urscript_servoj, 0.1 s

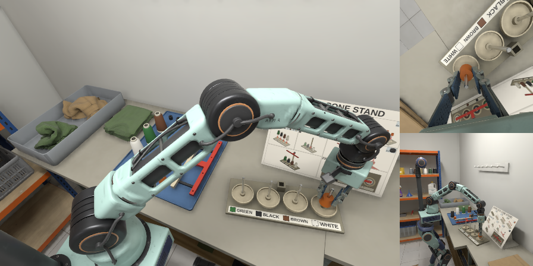R joints 52 53 -13 67 12 61 -40, 354 -538 93, 0 0 -100, 44 90 0, 31. Torso joints 352. Base. Camera -94 -318 757, 67 29 -68, 29 -95 -11
servoj([0.9112, 0.9318, -0.2200, 1.1691, 0.2070, 1.0628, -0.6905])
rq_move(197)
set_torso([0.352])
set_base([0.000, 0.000, 0.0000])

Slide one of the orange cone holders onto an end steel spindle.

servoj([0.9123, 0.9452, -0.2171, 1.1767, 0.2092, 1.0402, -0.6924])
rq_move(207)
